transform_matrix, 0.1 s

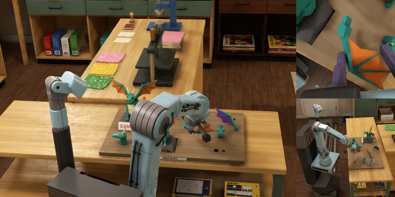R 451 -9 110, 42 26 -87, 87 -37 32, 54. Base. Camera -963 -657 1073, 76 45 -47, 49 -87 -4
matrix: 0.235 0.875 0.424 0.451 0.891 -0.368 0.264 -0.009 0.387 0.316 -0.866 0.110; gripper: 0.054
base: 0.000 0.000 0.000

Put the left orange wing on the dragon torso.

matrix: -0.006 0.864 0.504 0.450 0.980 -0.095 0.175 0.018 0.199 0.495 -0.846 0.134; gripper: 0.044
